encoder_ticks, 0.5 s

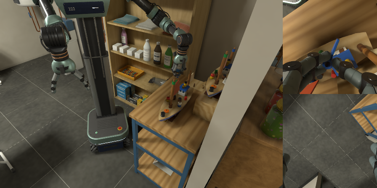R joints 46 -18 64 -13 -110 -82, 614 -87 350, 0 0 -100, 0 100 0, 126, tips 0 -75 146, 12 74 147, -12 74 147. L joints 0 51 83 53 -86 -89, 409 536 214, -1 -3 -100, -12 99 -3, 4, tips 0 11 145, 12 -6 146, -12 -12 146. Torso joints 927. Base. Camera 1268 88 785, -77 18 -62, 23 97 0
2567,1846,2771,1898,796,1118,126,0,-75,146,12,74,147,-12,74,147,2043,2629,2992,2649,1075,1041,4,0,11,145,12,-6,146,-12,-12,146,927,0,0,2048

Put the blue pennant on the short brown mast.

2567,1846,2772,1899,795,1118,126,0,-75,146,12,74,147,-12,74,147,2101,2691,2896,2710,1054,707,0,0,2,141,12,-1,143,-12,-1,142,927,0,0,2048
